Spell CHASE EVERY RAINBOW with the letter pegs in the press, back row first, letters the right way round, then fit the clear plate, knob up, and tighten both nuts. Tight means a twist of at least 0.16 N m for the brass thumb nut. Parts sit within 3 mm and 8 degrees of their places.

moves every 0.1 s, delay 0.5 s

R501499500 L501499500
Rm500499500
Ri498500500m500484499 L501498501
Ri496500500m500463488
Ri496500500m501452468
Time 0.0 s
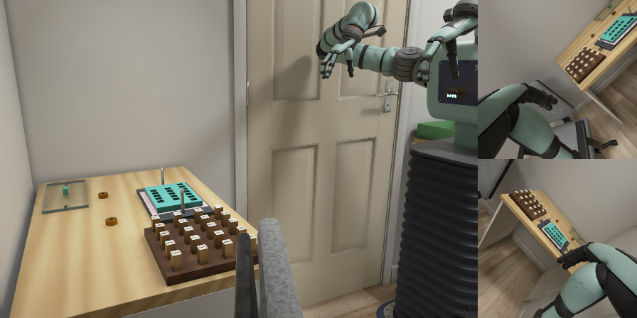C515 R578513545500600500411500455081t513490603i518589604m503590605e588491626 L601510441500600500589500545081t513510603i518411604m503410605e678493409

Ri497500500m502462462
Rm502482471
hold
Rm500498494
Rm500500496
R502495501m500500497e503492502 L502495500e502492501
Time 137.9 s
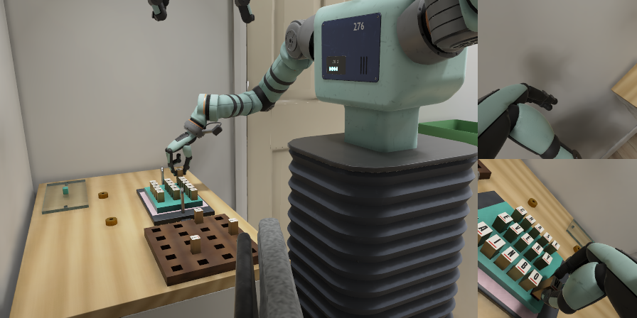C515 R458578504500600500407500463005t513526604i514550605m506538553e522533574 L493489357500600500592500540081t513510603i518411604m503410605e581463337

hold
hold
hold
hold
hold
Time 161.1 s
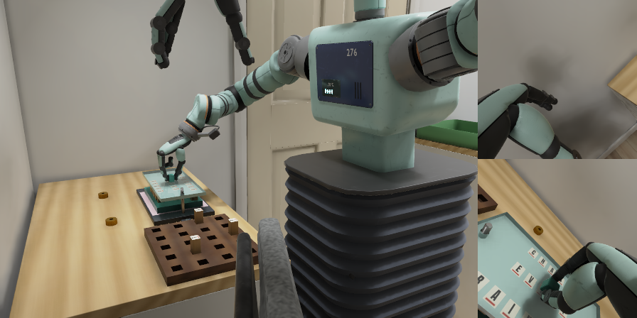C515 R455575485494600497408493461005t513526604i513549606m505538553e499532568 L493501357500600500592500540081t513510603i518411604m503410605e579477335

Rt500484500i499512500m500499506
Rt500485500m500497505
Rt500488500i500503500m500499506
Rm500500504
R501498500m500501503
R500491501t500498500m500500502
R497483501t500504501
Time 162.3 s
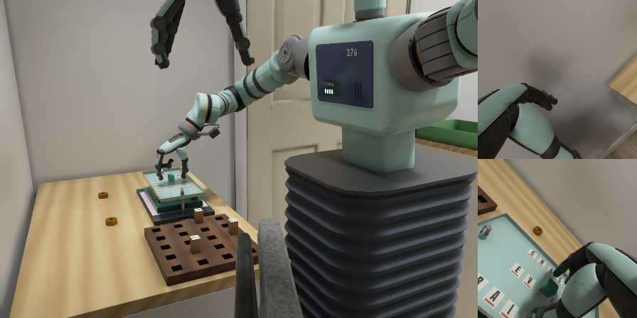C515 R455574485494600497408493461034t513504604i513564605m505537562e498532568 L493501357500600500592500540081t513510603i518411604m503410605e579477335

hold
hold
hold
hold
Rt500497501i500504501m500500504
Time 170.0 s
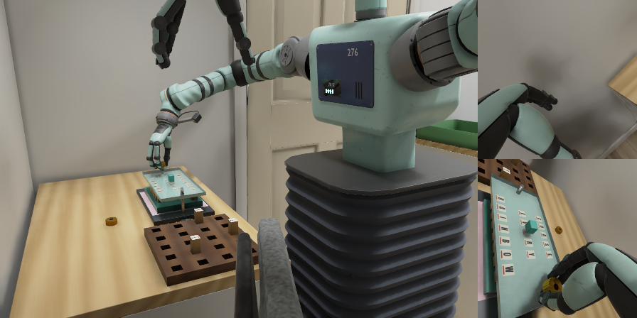C515 R445573508500600501455500411018t513523605i518552605m503554605e503512580 L493501357500600500592500540081t513510603i518411604m503410605e579477335

hold
R502496500
hold
hold
R501499501496499504500
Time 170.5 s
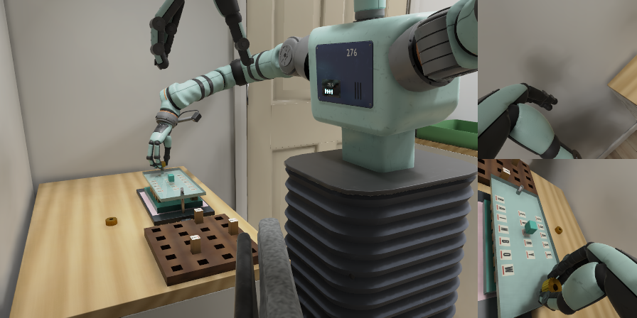C515 R445572508500600501455501411018t514523605i518552605m503554605e503511580 L492501357500600500592500540081t513510603i518411604m503410605e579477335

R502500501492499507500t502520493i499488496
R503502501495500505500
R502505501
R501505500
R501504500
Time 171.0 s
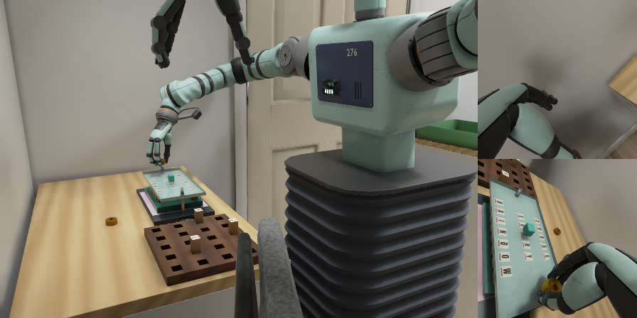C515 R445571508500600501455501411018t514523605i518552605m503554605e503509581 L493501357500600500592500540081t513510603i518411604m503410605e579477335

R501504500
R500504500t500519494
hold
hold
hold
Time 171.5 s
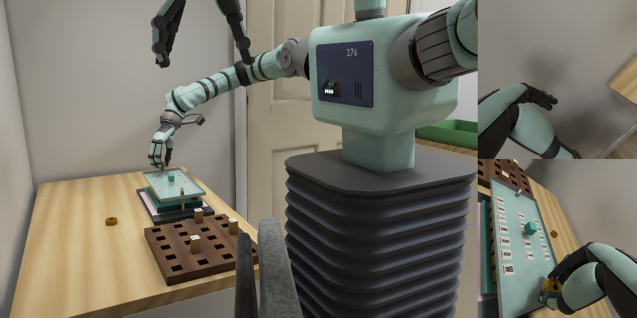C515 R446573508493600494456491411018t514523604i517553605m503554605e507512582 L493501357500600500592500540081t513510603i518411604m503410605e579477335

Rt498518494i500489496
Rt499515496i500491498m500496499
Rt500505499i500497500m500499500
Rt500499500i500501500m500501500
Rt500499500i500501500m500501500
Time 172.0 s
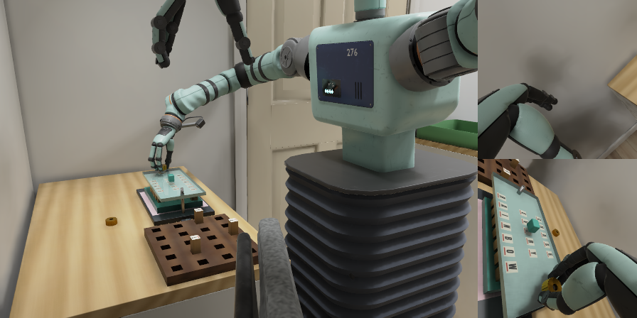C515 R446575508494600494456491411018t515522605i517552605m503554605e507513582 L493501357500600500592500540081t513510603i518411604m503410605e579477335

R501499500t500499500i500502500m500502500
Rt500498500i499503500m500503500
Rt500497500i499504500m500504500
hold
Rt499499500i500503500
Rt499501500
R501498501t498502500i501501500
R503498507
R502498513
R490497514
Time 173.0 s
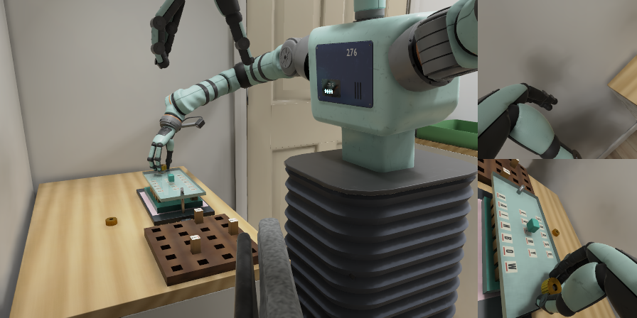C515 R445575508494600494456492411028t515517605i517558606m503558605e507513582 L493501357500600500592500540081t513510603i518411604m503410605e579477335

R479497510i500496499
R484497496i499493499
R496497481
R515498477i500499500
R530499482i500501500
R532500496
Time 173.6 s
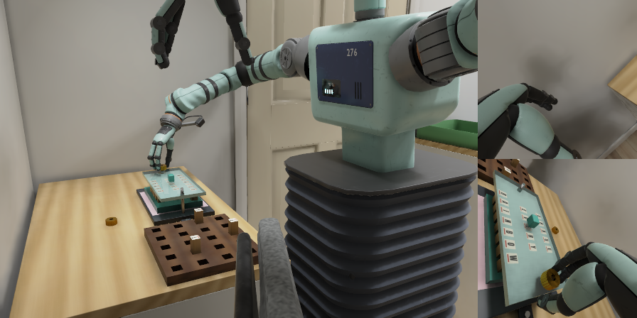C515 R444574512493600494456491411031t513519605i518565607m503560605e508512583 L493501357500600500592500540081t513510603i518411604m503410605e580477335

R525500508t510509500
R504499515499500500500t504505499
R483499517t501501500
R472499516
R471499512t499499500m500493498
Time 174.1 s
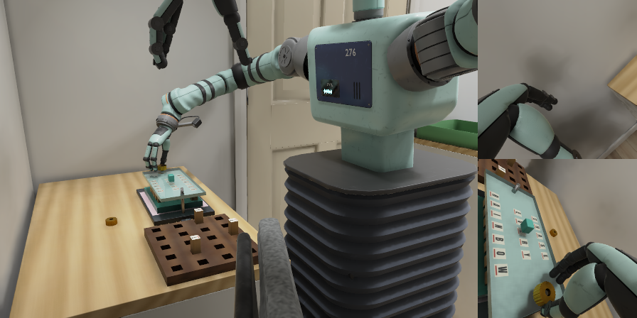C515 R445574506493600494456492411034t504512605i518558606m503559605e505513581 L492501357500600500592500540081t513510603i518411604m503410605e579477335

R481498498i499494499
R497497482m500499500
R516497477i500499500
R530498481m500501500
R532499495
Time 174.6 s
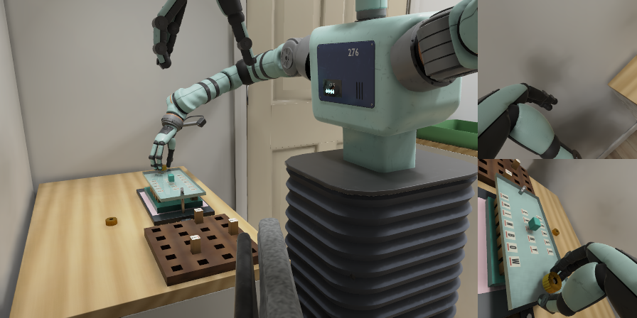C515 R445574512493600493456491411031t513520605i518564606m503561606e508511583 L493501356500600500592500540081t513510603i518411604m503410605e579477335

R524499509t510509500
R503500516t504504500
R483499517t501501500
R472499516
R471499512m499493499
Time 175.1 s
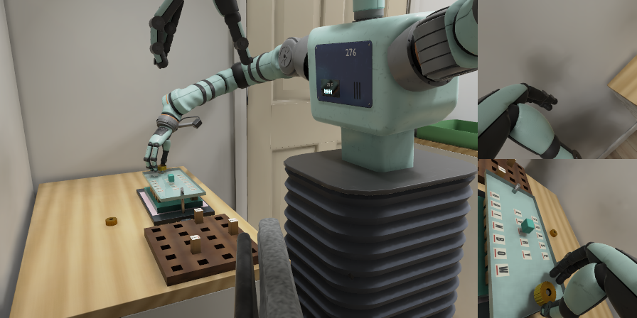C515 R445575506493600494456491411034t505512604i517559605m503559605e505513581 L492501357500600500592500540081t513510603i518411604m503410605e579477335

R482498497t499500500i499494499
R497497481m500499500
R516497478
R530498482i500501500
R531500495t505502500i500501500
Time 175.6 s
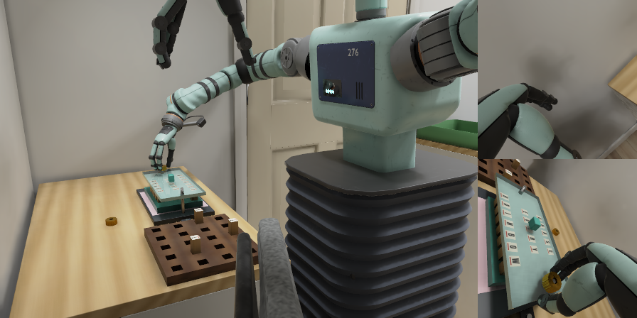C515 R444575512493600493456491411031t513520605i519564606m504562605e507511583 L493501356500600500592500540081t513510603i518411604m503410605e579477335

R524500508t510509500
R503499516t504504500
R484499518t501501500
R473499516
R471499512m499493499
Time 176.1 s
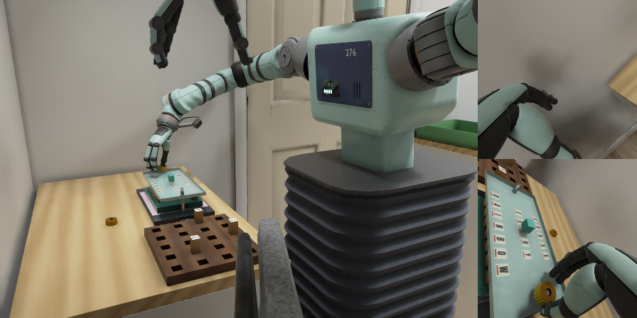C515 R445575506493600494456491411034t504512604i518559605m504559605e505512581 L492501357500600500592500540081t513510603i518411604m503410605e579477335

R481498497i499494499
R497497481m500499500
R516497477i500499500
R530498482
R532500496
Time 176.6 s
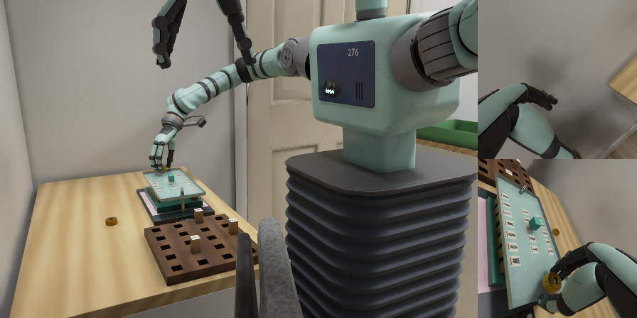C515 R444575512493600493456491411031t513520605i518564606m504562606e507510583 L493501356500600500592500540081t513510603i518411604m503410605e579477335

R524500508t510509500
R503500516t505506499
R483499517
R473499516t501501500
R472499514t499499500m499493498
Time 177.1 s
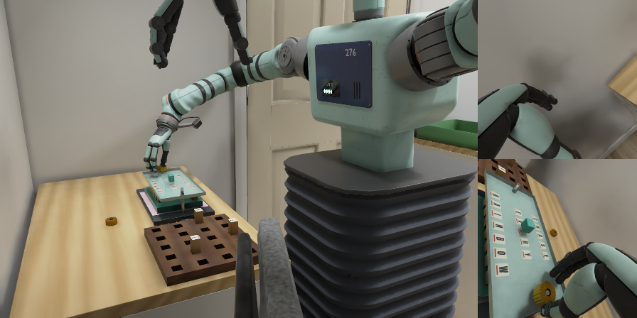C515 R445575506493600494456491411034t505512604i518559605m504559605e505511581 L492501357500600500592500540081t513510603i518411604m503410605e579477335

R482498509t498498500i499494499
Rm500499500
R501498501t499499500i500499500m500501500
hold
R502498497i500501500
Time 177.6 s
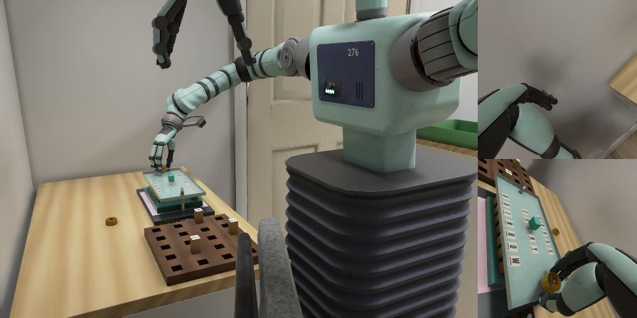C515 R444575512493600493456491411028t515522604i519564606m504561606e507509583 L493501356500600500592500540081t513510603i518411604m503410605e579477335

R501497488
R504497479
R517497478
R530498483
R533500496
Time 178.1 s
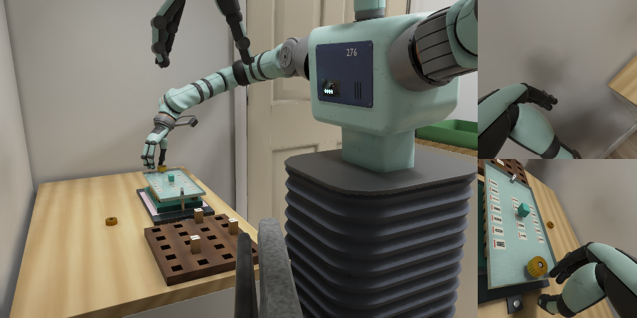C515 R440575514493600493456491411026t513520604i518559605m503559605e506511582 L493501357500600500592500540081t513510603i518411604m503410605e579477335

R524500509t508508500
R503500516t502503500
R483499517
R472499516
R471499512m499491499
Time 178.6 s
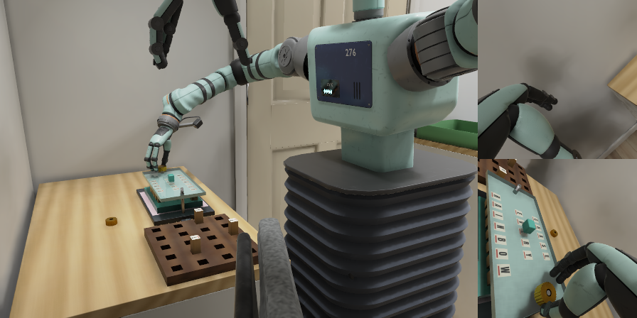C515 R446575506493600494456491411034t506513604i518559605m503559605e505510581 L492501357500600500592500540081t513510603i518411604m503410605e579477335

R481498498i499493499
R496497482m500499500
R516497478i500499500
R530498482
R532499495
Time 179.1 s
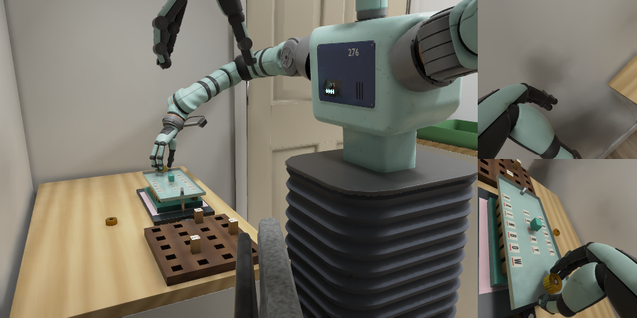C515 R445575512493600493456491410032t513520604i519565606m504563606e507508583 L493501356500600500591500540081t513510603i518411604m503410605e579477335

R524500508t507507500
R503500516t502503500
R483499518t500501500
R472499516
R471499512m499491498
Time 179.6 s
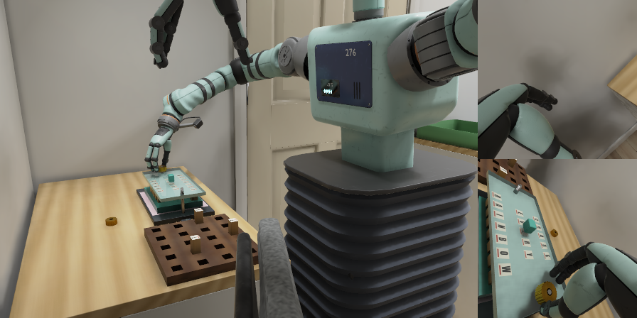C515 R446575506493600494456491411033t507513604i518559605m503559605e504509581 L492501357500600500592500540081t513510603i518411604m503410605e579477335

R481498498
R497497482i499497500m500499500
R516497478i500499500
R530498482
R532500495t505502500
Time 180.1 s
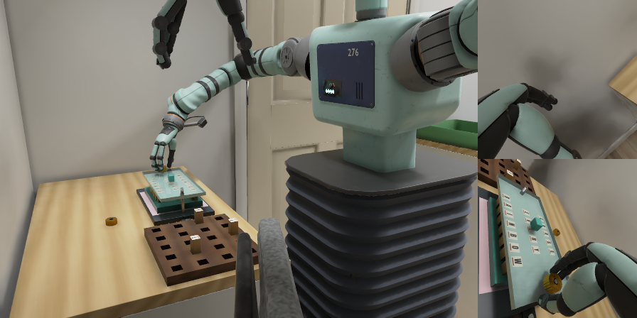C515 R445575512493600493456491410031t513520604i519565606m504563606e506507583 L493501356500600500591500540081t513510603i518411604m503410605e579477335

R523500509t508507500
R503500516t505504500
R484500517
R472499516
R471499513t499499500m499492498
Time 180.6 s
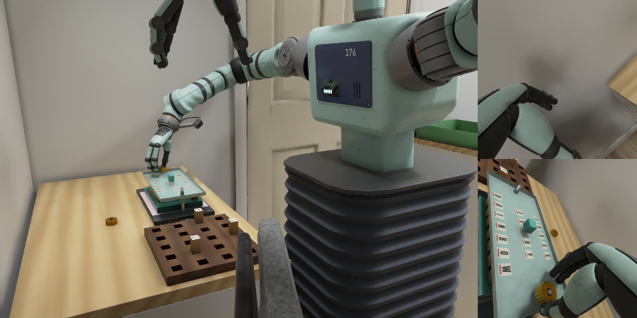C515 R446575506493600493456491411033t506513605i518559605m504559605e504508581 L492501357500600500592500540081t513510603i518411604m503410605e579477335

R481498499t498499500
R496497482t498498500m500499500
R516497477
R530498481t499499500
R532500495
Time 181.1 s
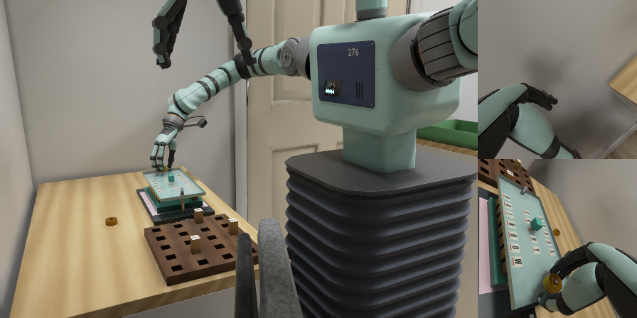C515 R445575512493600493456491410030t515521605i519564606m504563606e506507583 L493501356500600500591500540081t513510603i518411604m503410605e579477335

R524500509t507508500
R503500517t505505500
R483500518
R472500516t501500500
R471499512t499499500m499492498
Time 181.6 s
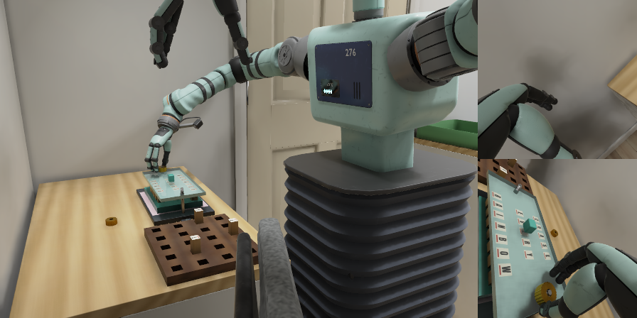C515 R446575506493600493456491411034t507513605i518559605m504559605e504508581 L492501357500600500592500540081t513510603i518411604m503410605e579477335

R481498498t498498500m499495498
R496497483i499496500m500499500
R516497478i500499500
R528498482
R518499497
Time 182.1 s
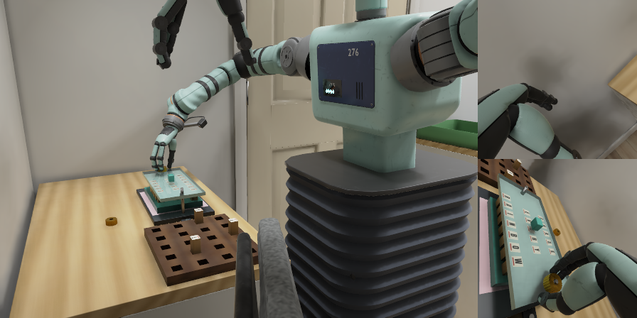C515 R445575512494600493456491410030t515521605i519565606m504563606e506506582 L493501356500600500591500540081t513510603i518411604m503410605e579477335

R502499511t510508500
R497499510t512509500
Rt509507499
Rt506506499
Rt506506499
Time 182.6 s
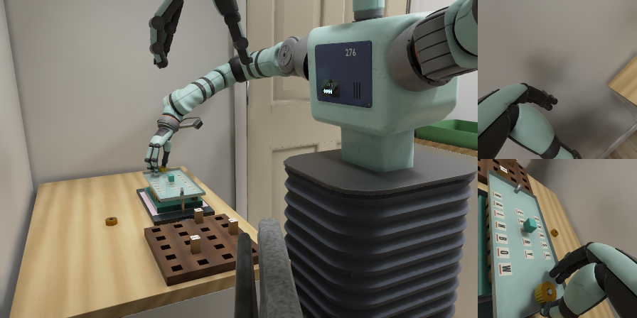C515 R445575506493600494456491411034t504513604i518558605m504559606e503507581 L492501357500600500592500540081t513510603i518411604m503410605e579477335

Rt503503500i500497500m500497500
R502499499t501501500i500499500m500491500
R502499500t500504499i500497499m500498499
Rt501515497i499491498m500497498
Rt503526492i499484495m500494496
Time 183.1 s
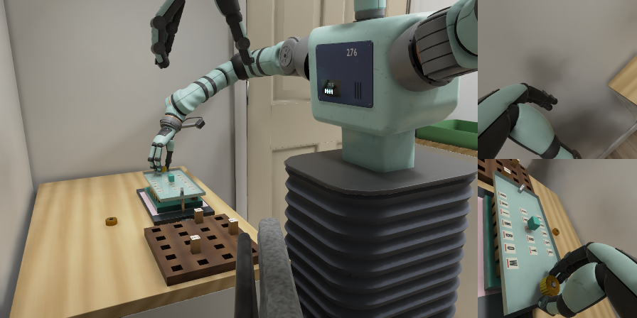C515 R445575510493600493456491411028t512518604i518559605m504559606e504506582 L493501357500600500592500540081t513510603i518411604m503410605e579477335

Rt505533487i499480493m500490496
R502499500500502500500t507529488i499480492m500490496
R503499500500511500500t509529488i499477491m500488496
R503499500500520500500t510528488
R504499499500523500500i498477491
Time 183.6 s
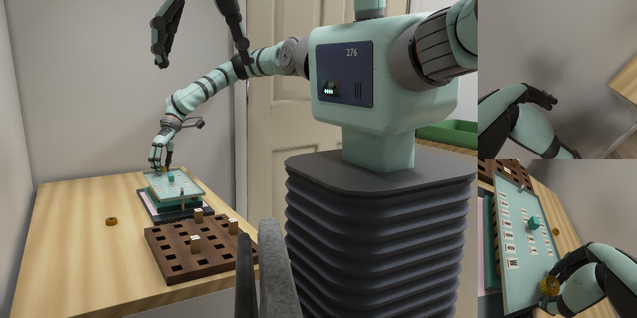C515 R445575510493600493456491411025t511519604i518557605m504556605e505506582 L492501357500600500592500540081t513510603i518411604m503410605e579477335

R504498499500522500500t513528488
R503498500499514501500
Rt518528487
R503498501500501500500
Rt520528487i497478491
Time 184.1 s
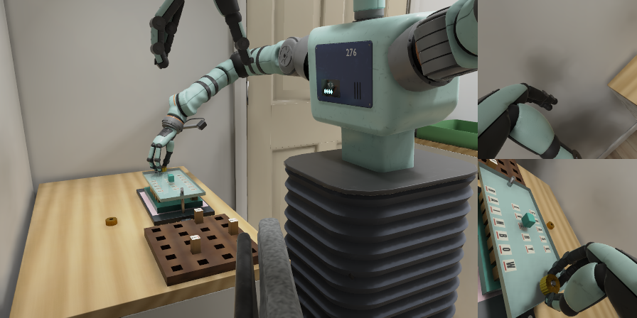C515 R445576510492600495442491419015t506526603i521555605m503553604e505504582 L492501357500600500592500540081t513510603i518411604m503410605e580477335

R503498500500502500500
R503498500500510500500t521528487
R503497500500517499500
R505497498499513499500t520530485i503474489m501491497
R506497496499505500500t511528487i503475491
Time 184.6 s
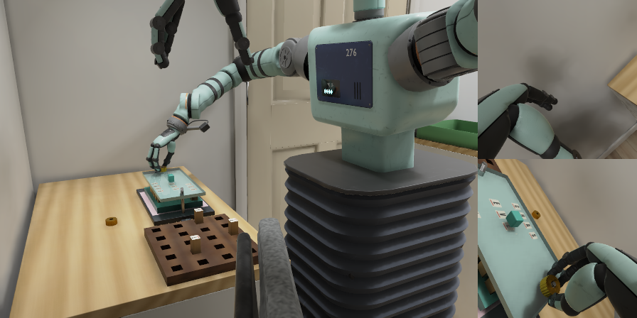C515 R445576509491599496427490432014t503527602i520554605m502553605e507508583 L492501357500600500592500540081t513510603i518411604m503410605e580477335

hold
hold
Rt509521490m500497499
Rt509513495i500482493m500501500
Rt507495502i499495498m500508502
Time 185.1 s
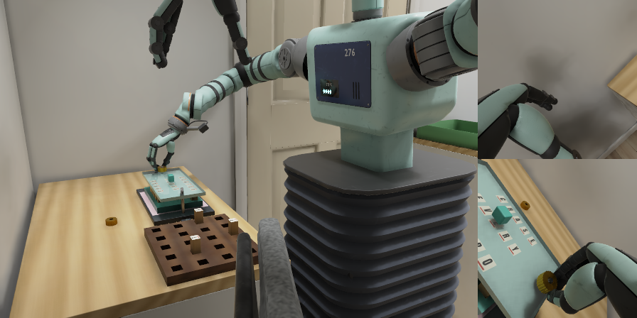C515 R444576511491600498417491445006t507532602i513555605m503545602e508512583 L492501358500600500592500540081t513510603i518411604m503410605e580477335

Rt506478506i499506499m500511501
Rt506473508i499508500m500510502
R507500499t509468508i500507500
Rt512468507
Rt515469505i500501500
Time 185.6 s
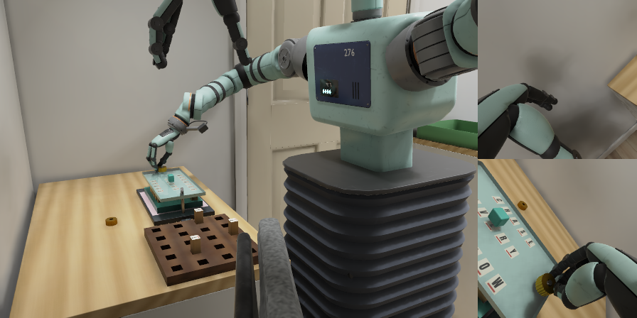C515 R444575510490599498417490446000t505543598i518553606m503546603e508513583 L492501357500600500592500540081t513510603i518411604m503410605e580477335

Rt515479502i500499500
Rt506497500
R501499501t503503500
R502496501t501507500
R501492500t500508500
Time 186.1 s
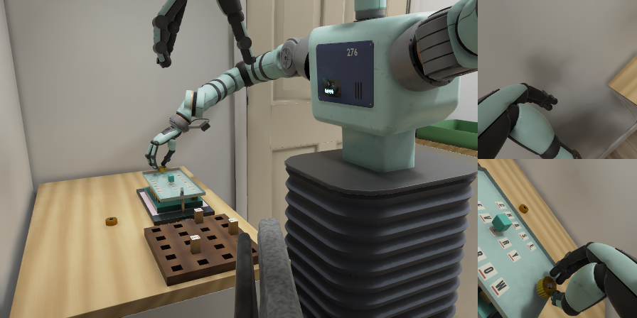C515 R446574509490600498417491445022t505525603i518560605m503559606e508512583 L493501357500600500592500540081t513510603i518411604m503410605e580477335

R500489500t498507500
R500490500500497500500t497505500
R501494499500485500500t497503500
R501498500500472499500
R500498502500468500500
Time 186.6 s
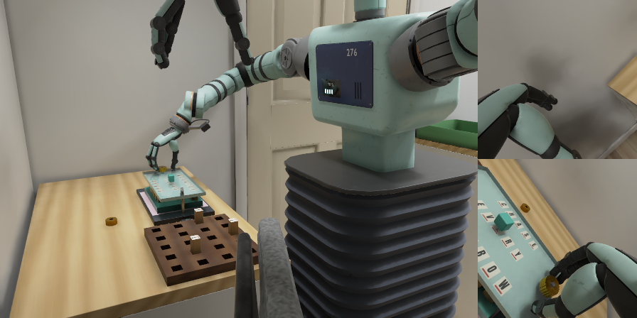C515 R446575509491600498417491445036t516511605i518560605m503559606e508512583 L493501357500600500592500540081t513510603i518411604m503410605e579477335

R499497502500470501500
R499501500499480500500
R500506499
R501508500
R502506501
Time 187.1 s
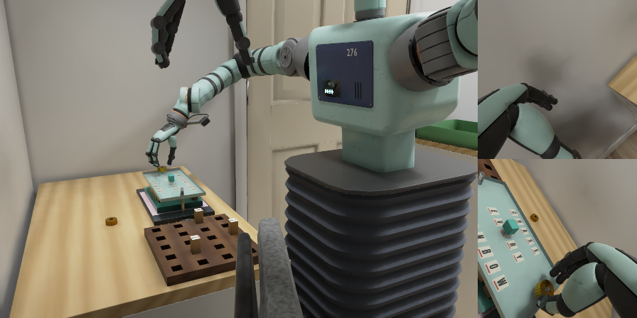C515 R446572509492600496431492428029t513518605i518560605m503559606e505503583 L493501357500600500592500540081t513510603i518411604m503410605e579477335

R502503500
R501500500
hold
hold
R501500501t500505500i500495500m500494500
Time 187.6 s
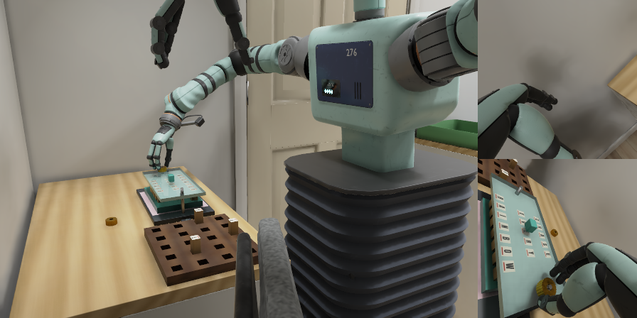C515 R445574509494600493456491411028t513519605i518560605m503559606e503503581 L492501357500600500592500540081t513510603i518411604m503410605e579477335

R502500501t500511500i500489500
R502500501t500511500i500489500m500494499
Rt500503499i500497499m501498499
Rt502513495i499490496m501494497
R501501501500501501500t503524489i499482492m501490495
R502501501500510500500t504530486i499477491m500487495
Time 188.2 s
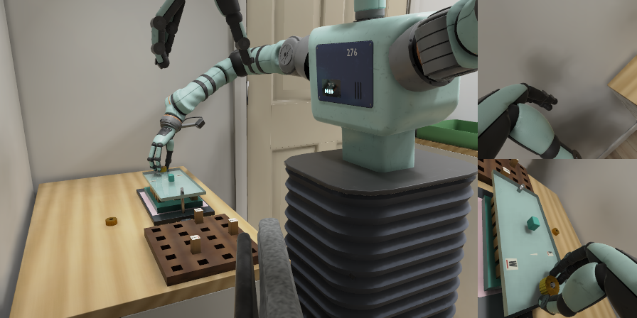C515 R445575510494600493455491411025t513520605i518558606m503557606e503503581 L493501357500600500592500540081t513510603i518411604m503410605e579477335

R503500501500520500500i499478491
R503500500500523500500t505529487i498477491m501487495
R502499499500522500500
R501499500500514501500t509528487
hold
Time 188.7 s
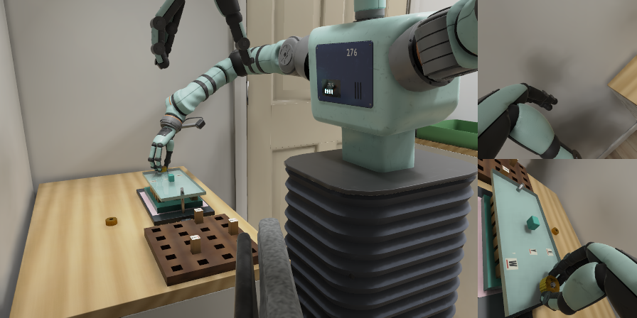C515 R445575509493600494453491412018t512525604i518556606m503555605e503503581 L493501357500600500592500540081t513510603i518411604m503410605e579477335

Rt512529487
hold
R501499502500502500500
R502499501500510500500
R502499501500517500500
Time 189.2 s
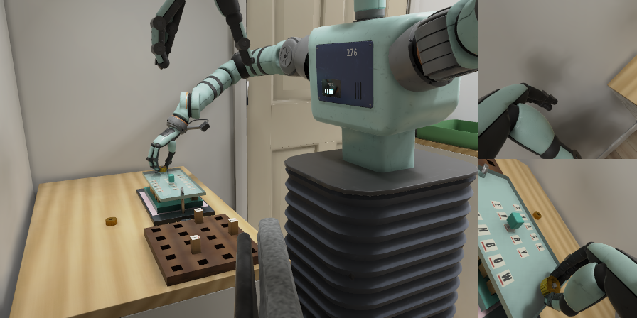C515 R446575509491600496427491432017t507525603i515556605m503555606e505505582 L493501357500600500592500540081t513510603i518411604m503410605e579477335

R501499501499513500500
Rt512530486
hold
hold
R502499501500510500500t514530486
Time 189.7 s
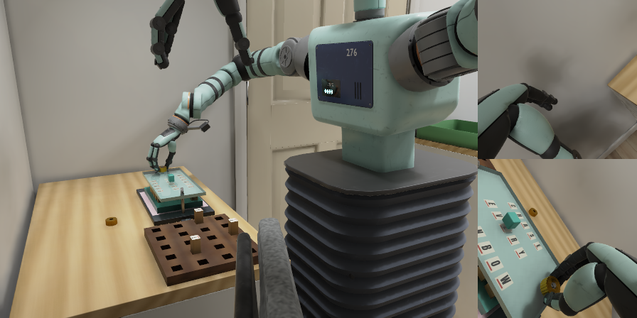C515 R446575509491600498421491439018t508525603i515556605m504555606e506507583 L492501357500600500592500540081t513510603i518411604m503410605e579477335

R502499501500518501500
R501499501500513501500
hold
hold
hold
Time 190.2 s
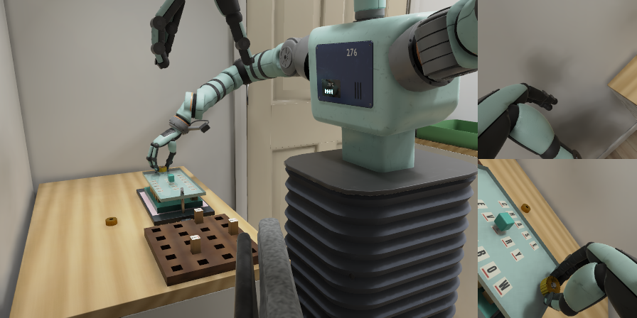C515 R446575509491600498416491446018t508525603i515556605m504555606e507510583 L493501357500600500592500540081t513510603i518411604m503410605e579477335

R502500500500511500500
R502500500500518500500
R502499500499513501500
hold
R502499500500502500500
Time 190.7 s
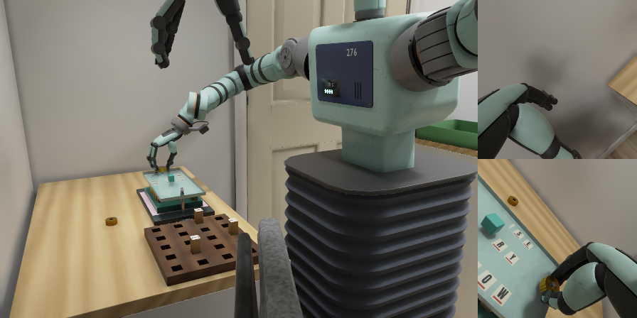C515 R445575509490600499409491459018t512525604i514556605m504555606e507515582 L493501357500600500592500540081t513510603i518411604m503410605e579477335

hold
hold
R502500500500510500500i502476490m499487494
R502500500500518501500
R502499499500513501500
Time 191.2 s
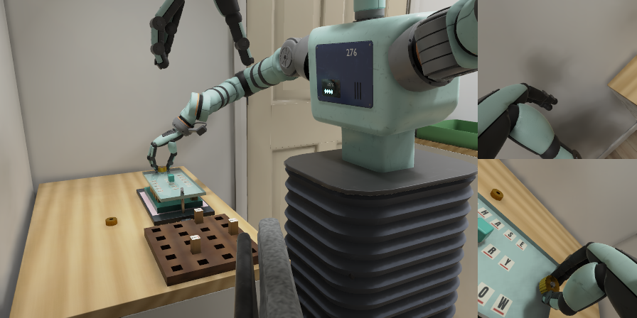C515 R445575509490599501404490475018t511525604i514556605m504555606e507521580 L492501357500600500592500540081t513510603i518411604m503410605e579477335

Ri492480491m501494498
Rm501496499
R501499497
Rt509521491i494481493m501496498
Rt504508498i500492498m500498499
